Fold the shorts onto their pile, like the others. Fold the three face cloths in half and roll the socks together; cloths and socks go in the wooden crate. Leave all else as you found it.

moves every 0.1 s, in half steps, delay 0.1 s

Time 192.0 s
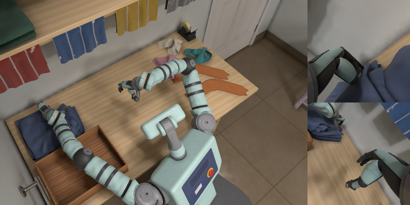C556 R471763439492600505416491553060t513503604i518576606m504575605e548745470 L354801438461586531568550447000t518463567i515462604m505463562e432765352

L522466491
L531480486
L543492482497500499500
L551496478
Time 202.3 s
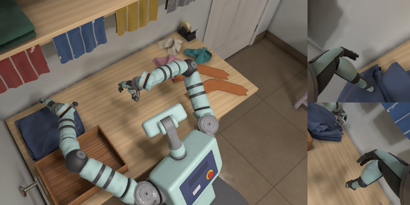C556 R471763439493600505416491553060t513503604i518576606m504575605e549746468 L368789433463590524576544452080t513511603i518411604m504410605e430747342

R482496478501492502500 L484494447500492500500 B500506478
R479498477500492500500 L482496448500490500500 B501506478
R480498479500492500500 L482498448500490500500 B501506478
R479498482500490500500 L483498450500492500500e493498474 B500506478
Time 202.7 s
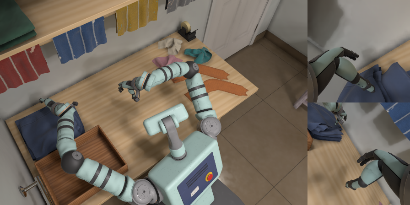C556 R471763438493600506416491553060t513503604i518576606m504575605e551746465 L368788434463590524576544452080t513511603i518411604m504410605e426746341

R481496481498492501500 L484498452500492500500e496496479 B500505479
R485496481501492502500 L488494455500492500500 B501505481
R487498484501492502500 L488496459498492501500 B501505482
R485498488500494500500 L486498464497494499500 B500505484
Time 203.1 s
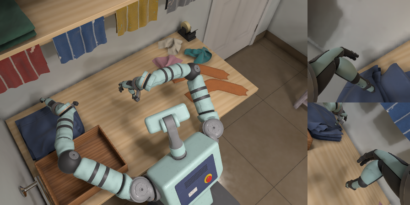C556 R472763439492600506416490553060t513503604i518576606m504575605e553747463 L369788434463590524576544452080t513511603i518411604m504410605e423745341

R486496487500496500500 L488496468500496500500 B500504486
R493496486500496500500 L494494471500496500500 B500503489
R495496491 L497496481500496500500 B500502491
R498498496498498501500 L498498488 B500501494
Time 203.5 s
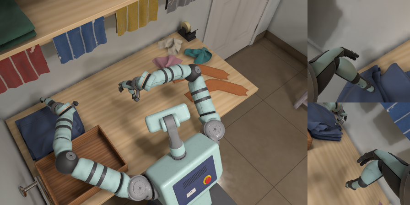C556 R472763439493600506416491554060t513503604i518576606m504575605e554747461 L369788434463590524576544451080t513511603i518411604m504410605e421745340

hold
hold
hold
L501496497503494496500t500496501i500501500m500502500e497510511
